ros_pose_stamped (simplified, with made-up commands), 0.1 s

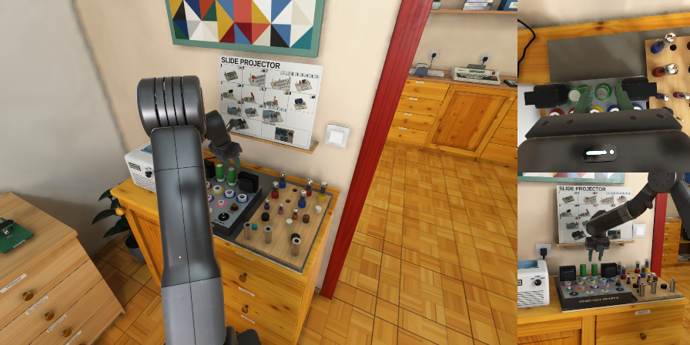R 700 -245 159, 27 -32 -91, -76 -65 0, 40. Base. Camera -86 -34 689, 75 -31 -58, -38 -92 0
pose: {position: {x: 0.6999, y: -0.2452, z: 0.1591}, orientation: {x: 0.887, y: -0.409, z: 0.196, w: 0.090}}
gripper: {position: 0.0398}
base: {forward: 0.0000, left: 0.0000, turn_left: 0.000}

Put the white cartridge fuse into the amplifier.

pose: {position: {x: 0.6599, y: -0.2556, z: 0.1772}, orientation: {x: 0.889, y: -0.415, z: 0.177, w: 0.081}}
